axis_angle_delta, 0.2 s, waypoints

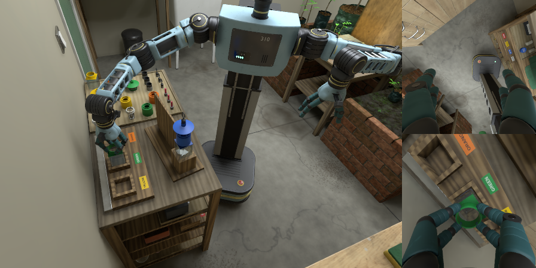R 538 -480 951, 0 0 -100, 5 100 0, 25, tips 19 -21 129, 19 20 130, -19 20 129, -19 -20 130. L 341 277 1124, 0 0 -100, 0 -100 0, 112, tips 19 66 131, 19 -66 131, -19 -66 131, -19 66 131. Base. Camera 1075 -67 1708, -67 -9 -74, -18 98 5

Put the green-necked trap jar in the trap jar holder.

right position: 0.0 0.0 -2.1; gripper: 1.0; thumb: -0.1 2.6 -1.2; index: 0.2 -4.1 -2.7; middle: 0.2 -4.0 -2.5; ring: 0.2 4.1 -2.8
left position: 0.0 0.0 0.0
base: 0.0 0.0 0.0
